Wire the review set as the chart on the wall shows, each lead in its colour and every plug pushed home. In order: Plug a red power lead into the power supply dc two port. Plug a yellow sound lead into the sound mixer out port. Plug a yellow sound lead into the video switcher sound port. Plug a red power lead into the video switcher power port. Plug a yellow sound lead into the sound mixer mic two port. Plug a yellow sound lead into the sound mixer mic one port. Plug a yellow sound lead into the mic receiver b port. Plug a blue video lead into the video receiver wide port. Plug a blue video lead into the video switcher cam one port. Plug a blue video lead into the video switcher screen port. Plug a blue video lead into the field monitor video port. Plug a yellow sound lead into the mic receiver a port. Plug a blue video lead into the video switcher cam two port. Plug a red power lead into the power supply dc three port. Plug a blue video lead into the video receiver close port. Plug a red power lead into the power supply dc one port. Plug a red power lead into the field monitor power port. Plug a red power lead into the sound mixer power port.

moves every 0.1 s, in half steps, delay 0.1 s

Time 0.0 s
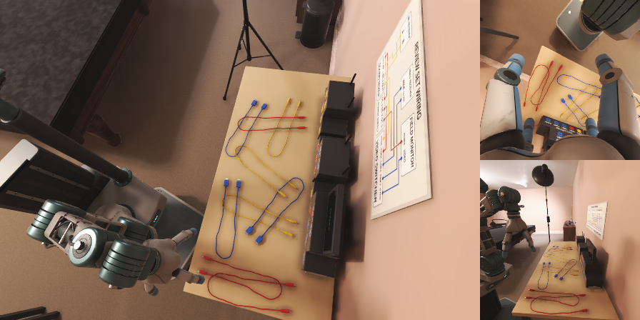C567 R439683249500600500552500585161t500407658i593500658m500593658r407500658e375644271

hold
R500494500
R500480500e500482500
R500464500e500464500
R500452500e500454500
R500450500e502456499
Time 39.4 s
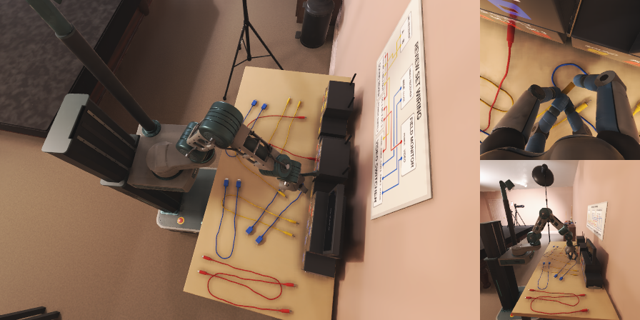C567 R533754328512598517436521426004t500489659i546500657m500512659r507500643e476641334

hold
hold
Rt500501499i496500501
Ri497500501m500497499
Rt500502498i497500501
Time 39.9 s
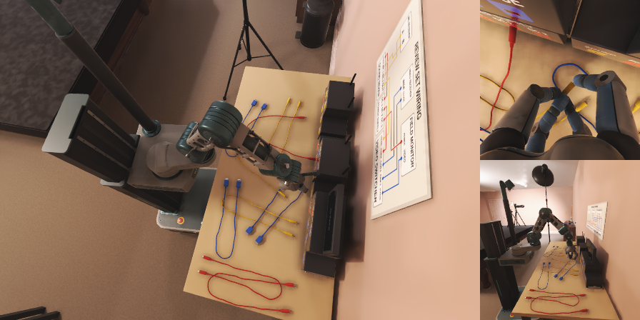C567 R533754328512598517436521426004t500489658i544500658m500512659r507500643e477641334

Rt500503498i496500500
Rt500504498i496500501
Rt500505498
Rt500506498i496500501
hold
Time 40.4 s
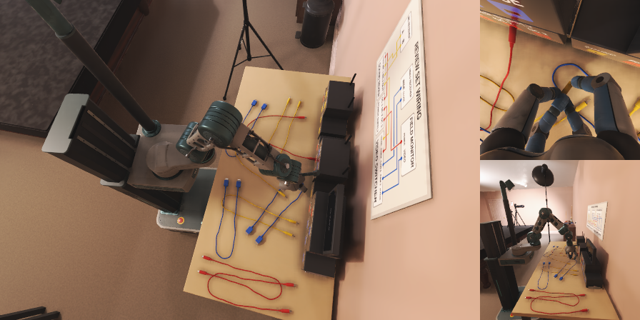C567 R533754328512598517436521426003t500490657i540500659m500512659r507500643e477641334

hold
hold
R503496511499498498500
R507490527496496493500
R510482551491492487500
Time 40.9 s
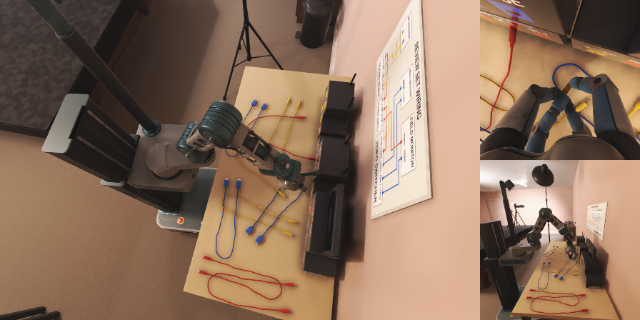C567 R533754330513598517437521425003t500490658i538500659m500513659r507500643e476640336

R515474571489488482500
R521474592483484478500
R524476605480482475500
R525482614479480473500
R525490616477480472500
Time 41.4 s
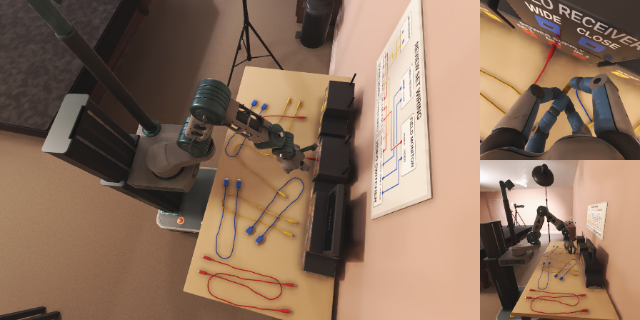C567 R539748351529595507451521415003t500491658i538500659m500513659r507500643e468635356

R527500616476482474500
R527508616474482476500
R525516614474482476500
R525522607476484476500
R527532593477486479500
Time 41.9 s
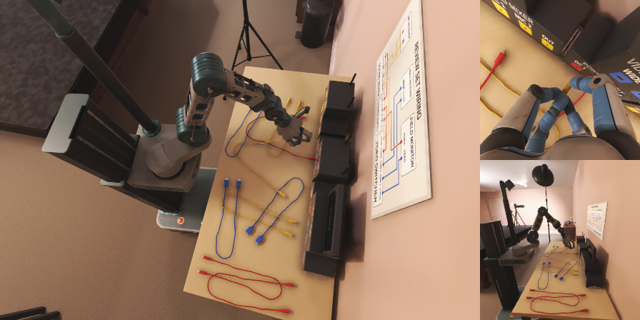C567 R546749381550586493471510405003t500491658i538500659m500513659r507500643e468639380

R531540574480490484500
R528542546487494488500
R524538524494496492500
R519528506497498497500
R513520500
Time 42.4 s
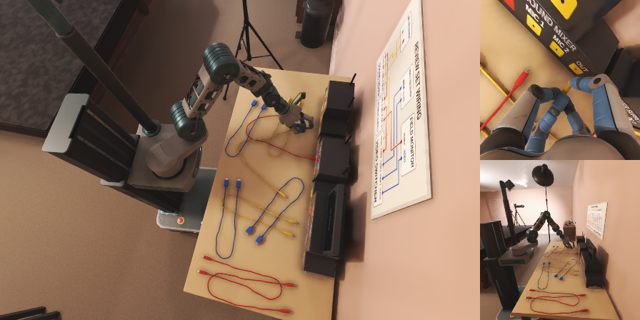C567 R553758395560579487478501402003t500491658i538500659m500513659r507500643e476649393

R507510498
R502504499
hold
hold
Rt500500499i493500498
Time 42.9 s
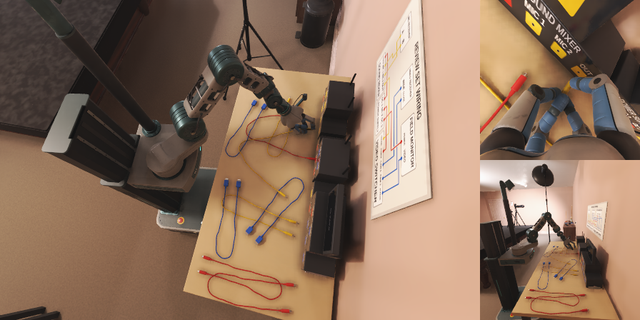C567 R555760395560579487478500402003t500491658i538500659m500513659r507500643e477650393

hold
hold
Rt500502499m500497499
Rt500503499
Rt500504499
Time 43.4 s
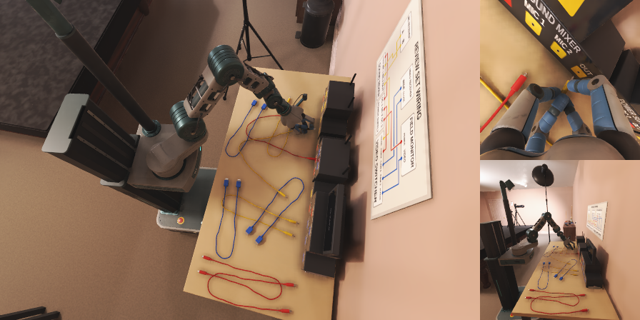C567 R555760395560579487478500402004t500489657i531500657m500512659r507500643e477650393

hold
hold
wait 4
R502498499
R507498498500502500500
R511498497500506500500
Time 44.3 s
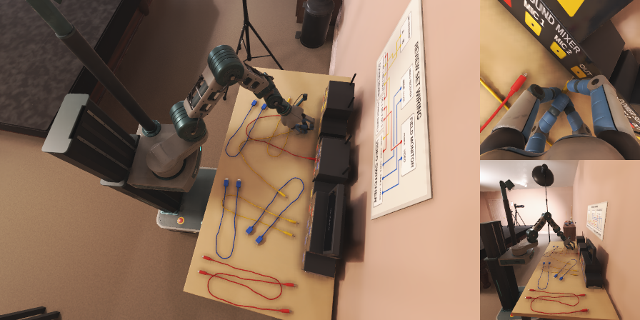C567 R555760394560579486478500403003t500490658i531500657m500512659r507500643e477650393

R513498498500506500500
R513498498501504498500
R511498497
R509500496500502500500
R507500498
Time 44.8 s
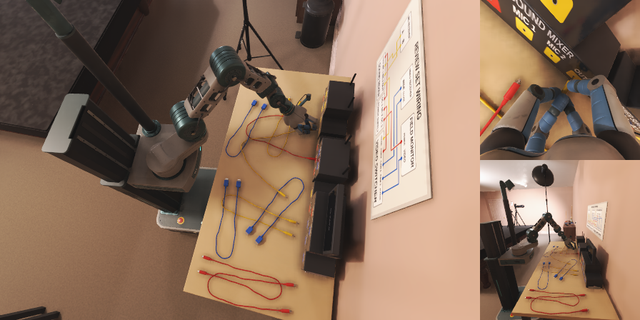C567 R559760394560579484474500403003t500490658i531500657m500512659r507500643e478652393

R504500499
R504498499
hold
Rt500500499
Rt500501499
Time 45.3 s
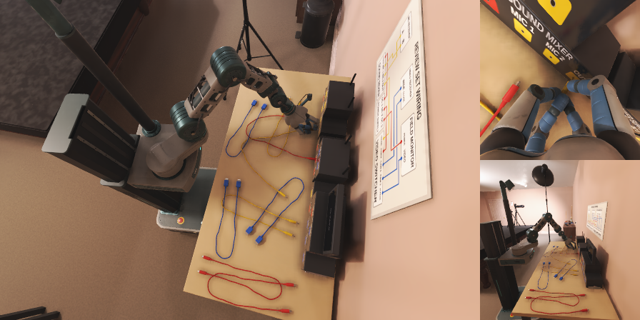C567 R559760394559579484474500403004t500490658i531500657m500512659r507500643e479652393

hold
Rt500503499m500497499
Rt500504499
R502500499499500496500
R502498499498500491500t500505498m500496499
R501498498496500486500
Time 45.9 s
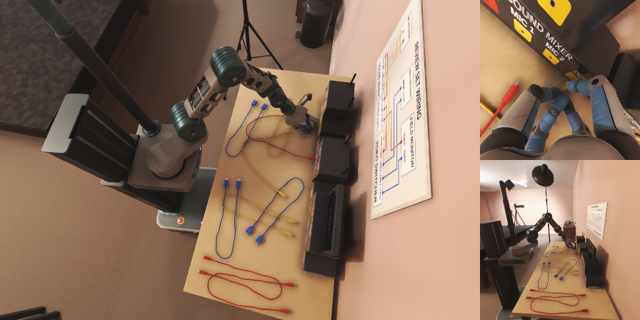C567 R559760394561578484474500403003t500490658i531500657m500512660r507500643e479652394

R501496498495500482500t500505497m500496499
R502496499495500482500
R504498499496500486500
R505498497498500491500
R507498496
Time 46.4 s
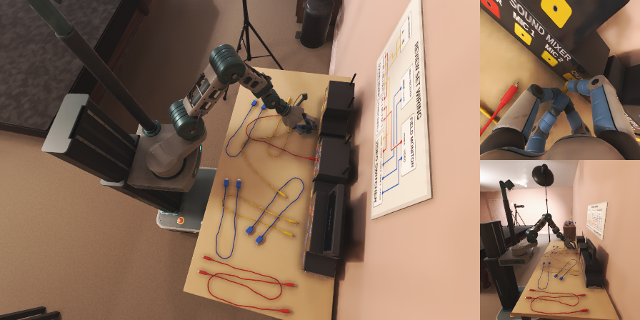C567 R559759394570569481474500403003t500491657i531500657m500513660r508500642e478654398

hold
hold
Rt500504498m500495497
Rt500506497m500491495
Rt500508495
